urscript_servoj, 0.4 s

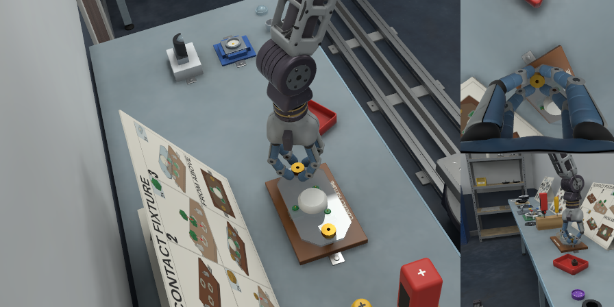R joints -13 64 90 1 26 -136, 732 134 51, 0 0 -100, -85 52 0, 6, tips 19 -11 147, 18 12 147, -18 11 147, -18 -12 147. Torso joints 595. Base. Camera 940 869 924, -8 -68 -72, -95 28 -16
servoj([-0.2229, 1.1240, 1.5656, 0.0090, 0.4513, -2.3802])
rq_move(242)
set_thumb([0.019, -0.011, 0.147])
set_index([0.018, 0.012, 0.147])
set_middle([-0.018, 0.011, 0.147])
set_ring([-0.018, -0.012, 0.147])
set_torso([0.595])
set_base([0.000, 0.000, 0.0000])

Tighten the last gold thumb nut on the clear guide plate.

servoj([-0.2227, 1.1249, 1.5633, 0.0095, 0.4556, -2.9220])
rq_move(255)
set_thumb([0.019, -0.006, 0.147])
set_index([0.018, 0.005, 0.147])
set_middle([-0.018, 0.005, 0.147])
set_ring([-0.018, -0.005, 0.147])
